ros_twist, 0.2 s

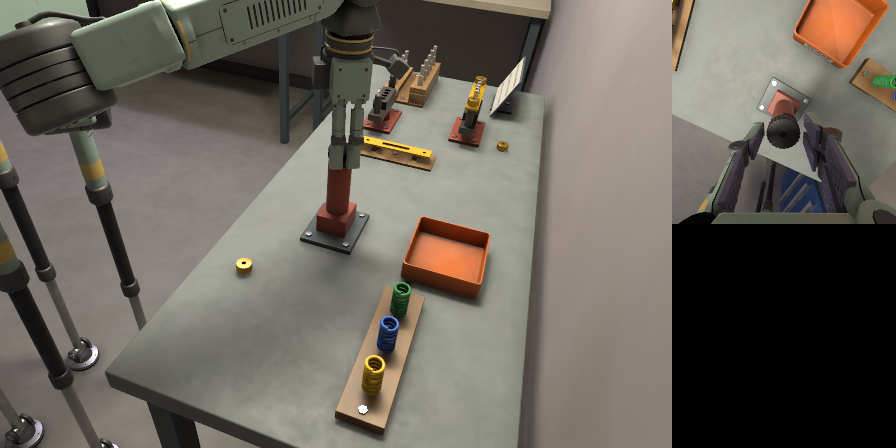R 686 -5 1014, 0 0 -100, 36 -93 0, 50. Base. Camera 799 -657 1394, -13 77 -63, 98 21 5

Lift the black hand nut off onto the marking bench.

twist: {linear: {x: -0.002, y: 0.000, z: -0.001}, angular: {x: 0.00, y: 0.00, z: -2.24}}
gripper: {position: 0.050}
cmd_vel: {linear: {x: 0.000, y: 0.000}, angular: {z: 0.00}}
